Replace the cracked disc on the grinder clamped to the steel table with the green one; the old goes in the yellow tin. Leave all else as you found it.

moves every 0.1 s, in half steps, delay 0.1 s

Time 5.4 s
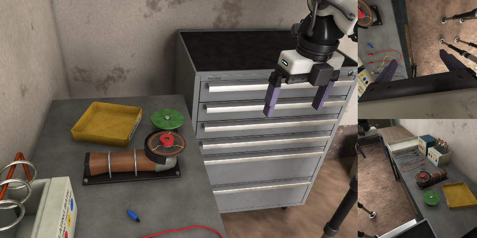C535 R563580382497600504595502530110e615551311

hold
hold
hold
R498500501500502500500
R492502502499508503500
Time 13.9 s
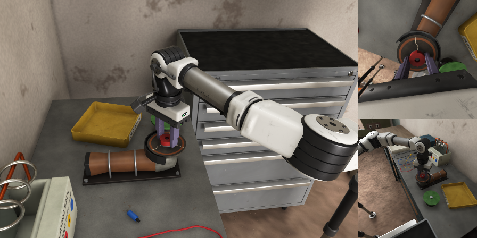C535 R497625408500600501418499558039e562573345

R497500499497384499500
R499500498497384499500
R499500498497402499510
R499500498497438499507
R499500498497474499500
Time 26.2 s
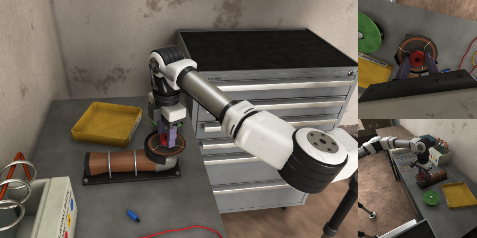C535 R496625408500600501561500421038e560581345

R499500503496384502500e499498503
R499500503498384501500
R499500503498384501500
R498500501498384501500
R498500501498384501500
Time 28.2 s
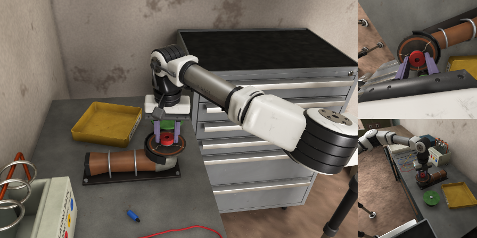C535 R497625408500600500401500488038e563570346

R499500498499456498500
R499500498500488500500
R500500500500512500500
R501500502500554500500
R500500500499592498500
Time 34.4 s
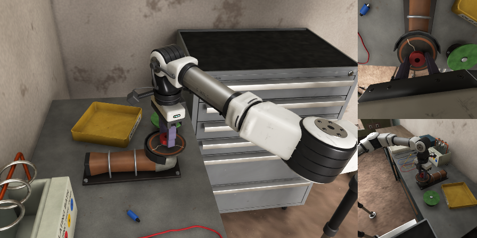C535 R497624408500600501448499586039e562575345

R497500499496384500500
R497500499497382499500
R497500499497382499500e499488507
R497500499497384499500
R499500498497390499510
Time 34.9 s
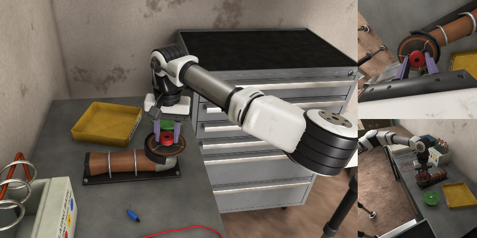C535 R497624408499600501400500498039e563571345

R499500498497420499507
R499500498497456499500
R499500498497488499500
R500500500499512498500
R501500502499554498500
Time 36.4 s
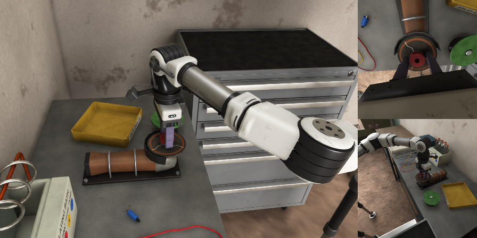C535 R496624408500600500483500599046e561575346

R500500500502618499500
R500500500502618499500
R500500500500616500500
R500500500500616500500
R500502500499616498500
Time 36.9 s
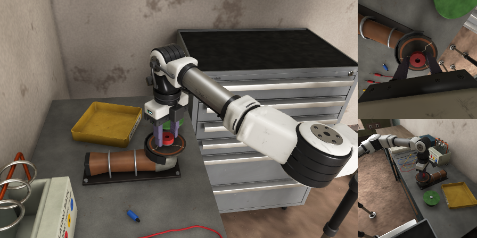C535 R496624408500600500570500571046e561578345

R500502500499616498500
R500500500502616499500
R500498500502616499500
R500500500500616500500
R500500500500616500500
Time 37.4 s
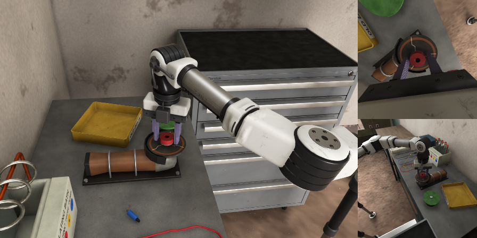C535 R496624408500600500594500466046e561580345

R500500500499616498500e498514501
R500500500499616498500
R500502500501618497500
R500500500502618499500
R500500500502616499500
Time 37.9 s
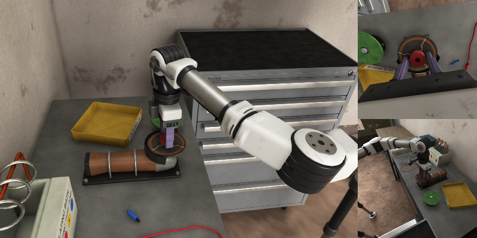C535 R496624408500600500517500401046e560582346

R500500500500616500500
R500500500500610500488
R500500500500574500500
R500500500500534500500
hold
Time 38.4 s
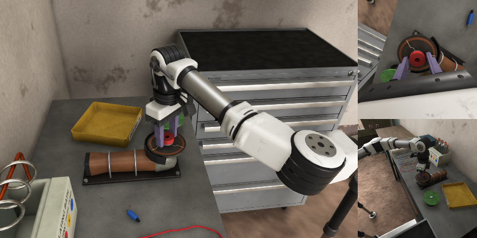C535 R496624408500600500437500422040e560583346

R500500500500502500500
hold
R500500500500500500492
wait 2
R500500500500454500500
R500500500500406500500
R500500500498384501500
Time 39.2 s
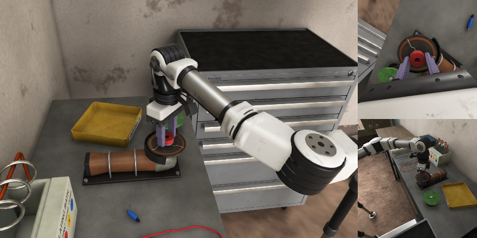C535 R496624408500600500453500412039e560583346

R500500500498384501500e497500504
R500500500498384501500
R500500500498384501500
R500500500498384501500
R500500500498384501500
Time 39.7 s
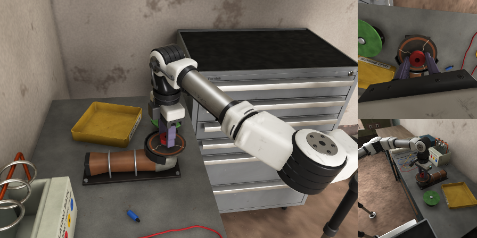C535 R496624408500600501553501415039e560582345

R501500502498384501500
R499500503498384501500
R499500503497384499500
R499500503497384499500
R498500501498384501500
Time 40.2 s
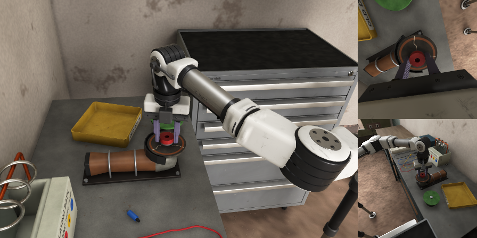C535 R497624408500600500600500503039e561580345

R498500501498384501500e499496503
R498500501498384501500
R496500502498384501500
R496500502498382501500
R496500502498382501500
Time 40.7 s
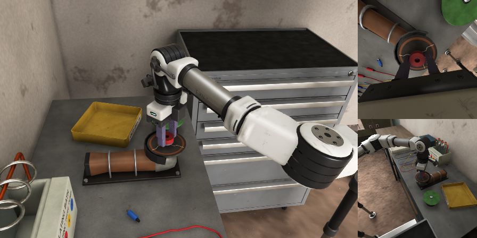C535 R497624408500600501548500588039e561578345

R496500502498384501500
R496500502498384501500
R497500499497384499500
R497500499497384499500
R497498499497384499500
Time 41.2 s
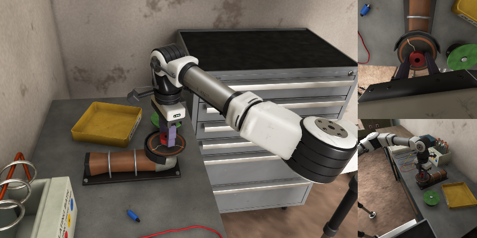C535 R497624408500600501448499586039e562575345

R497498499497382499500e498488508
R497496499497382499500
R497494499497384499500
R497494499497384499500
R497492499497390499500
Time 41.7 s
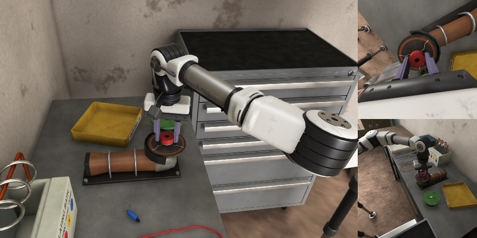C535 R497624408500600501400500499039e562571345

R499494498497420499500
R500498500498454501500
R500500500500482500500
hold
R500500500500500500500
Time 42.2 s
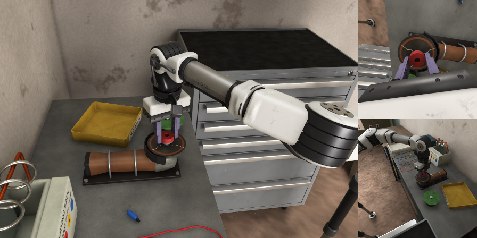C535 R496623408500600500413500450039e563568347

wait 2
R501488493500504500500
R499478482500510500500
R500480453500526500500
R500490423502542499500
R501498400502552499500
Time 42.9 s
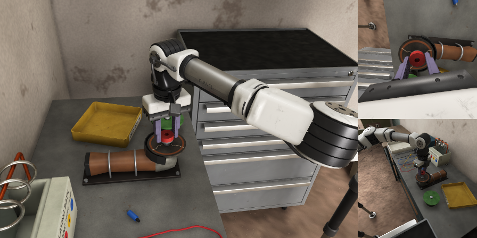C535 R496620404500600499409500458039e564567344

R500502391500556500500e534520441
R500510389500556500500
R499524396499552498500
R499558426500542500500
R500590462500534500500
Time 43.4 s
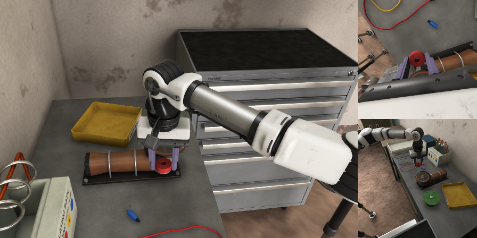C535 R496622376500600500400500504039e573572330

R500602487500526500500
R501592497500518500500
R501570502500512500500
R500548500
R500530500498502501500
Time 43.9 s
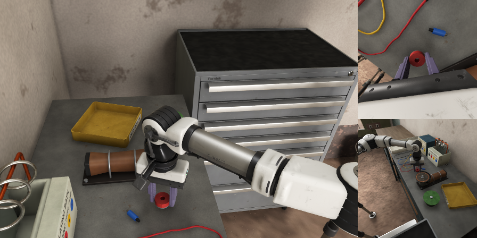C535 R496644371500600500403500526039e574583326

R500520500500502500514
hold
R500504500500500500500
R500502500
hold
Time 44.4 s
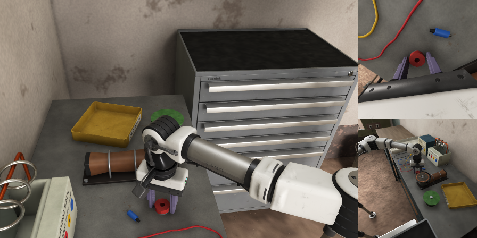C535 R496649371500600500404500527052e574585326

hold
hold
hold
R500484500
R501466502502500504500
R505444509508506514500
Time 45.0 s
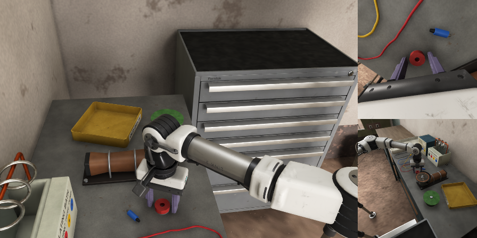C535 R496647371500600500404500527053e574585326

R510430515516510525497
R514418522523514535500
R517418527527518542500
R521430530527518547500e577526441
R521444532527514547493e577546445
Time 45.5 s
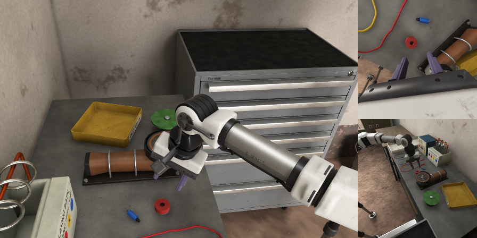C535 R499628376473595518412468535050e586581315

R521460532528512548500
R523472531528512548494
R525480530526510549500
R524486532526508549495
R524492532526508549500
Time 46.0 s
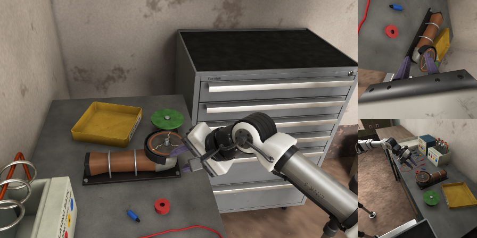C535 R505619384440567543439427530032e606597303

R523496531526508549497
R520500533526508549500
R516504534526506549500
R511510533526504548500
R507516530523502542500
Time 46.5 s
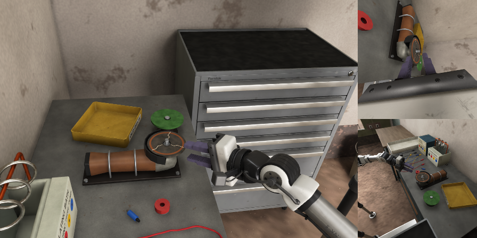C535 R511619392422524558479403512029e624628305

R502516524517502532500
R500512516511502521500e517534523
R499506507e508510507
R501504502504500503500e503502501
hold
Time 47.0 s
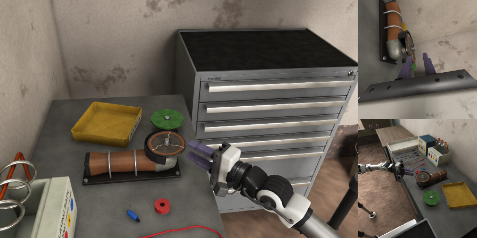C535 R511621397421500561500400500029e631645313

hold
hold
hold
R493510504
R489520508497500499500
R483526514
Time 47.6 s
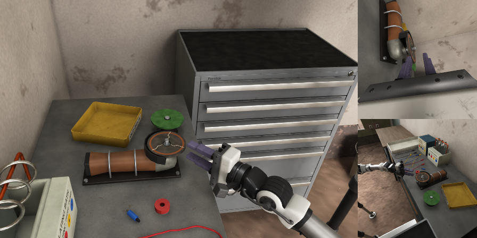C535 R511622397420499561500400499029e631646313

R477522517
R475514518
R475506518
R477500517
R481500515
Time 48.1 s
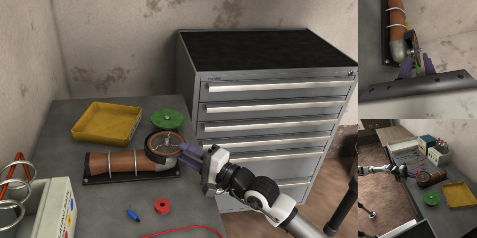C535 R505627401421500561500400501029e625650317

R489500508
hold
hold
R500500500500500500471
hold
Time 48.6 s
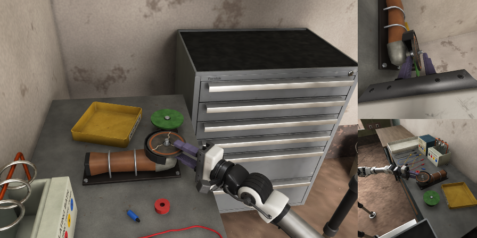C535 R503627403420500561500400500029e622651320

hold
hold
hold
hold
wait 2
R500484500e496494497
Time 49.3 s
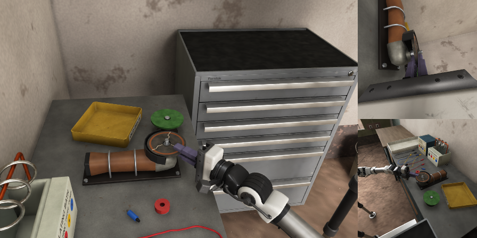C535 R503627403420500561500400500005e622651320

R500468500e488494499
R494450506499498498500e474500507
R483444514498494496500e457508521
R460452535495488491500e422518549
R435468553491482484500e389516568
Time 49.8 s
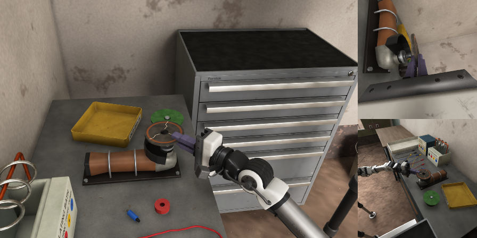C535 R500617405419503559497400502005e617651321

R421480565490476481500e371496573
R418482567489474479500e369468568
R420484566490474478500e372450566
R418490567490474478500e379438570
R418500567490474478500e389432577
